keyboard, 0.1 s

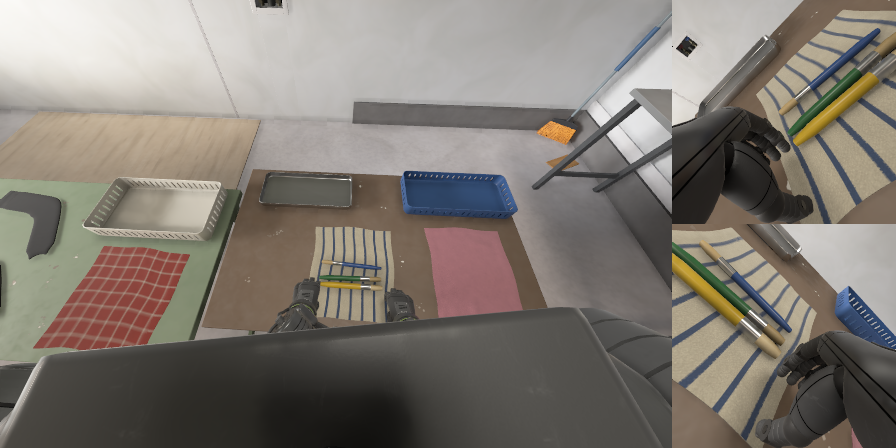R 146 654 103, 0 100 1, 6 -1 100, 45, tips 12 10 104, 18 68 106, 3 68 105, -10 69 102, -23 70 91. L -59 642 128, 0 100 2, -6 2 -100, 46, tips 13 -10 105, 18 -68 105, 3 -68 105, -11 -68 102, -23 -70 92. Base. Head -5 60. Camera 692, 0 87 50, 100 0 0

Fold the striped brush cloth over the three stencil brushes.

L> f1
